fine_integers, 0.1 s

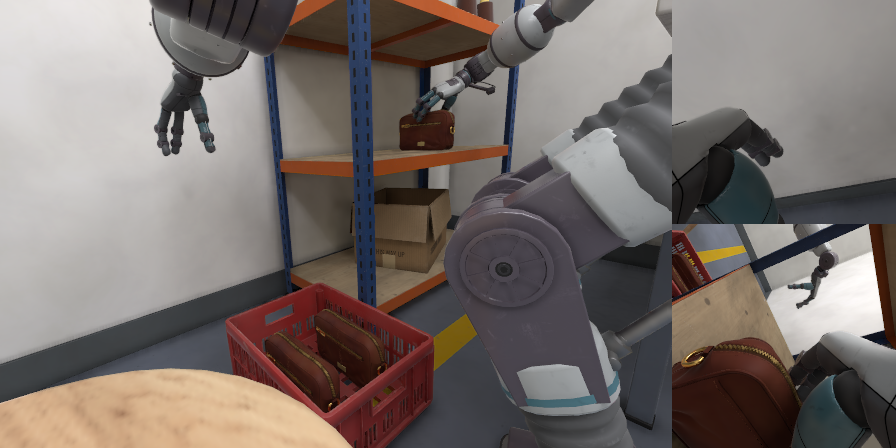R 440 -834 641, 60 -8 -79, 35 92 18, 81, tips 21 7 153, 30 109 154, 6 109 154. L 827 -84 583, 0 0 -100, -100 0 0, 119, tips 21 14 152, 30 -130 154, 6 -130 154. Camera 127 437 578, 48 -84 -25, -87 -49 -5
43986,-83396,64119,5296,24310,757,8142,2102,708,15334,2971,10890,15449,576,10891,15421,82736,-8375,58275,-22184,22236,16,11900,2137,1350,15194,2994,-12964,15359,580,-13016,15447

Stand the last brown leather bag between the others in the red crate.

43913,-83387,64071,5308,24285,746,8055,2110,778,15335,2969,10701,15449,581,10833,15424,82730,-8401,58278,-22183,22240,17,11900,2137,1350,15194,2994,-12961,15360,580,-13012,15448
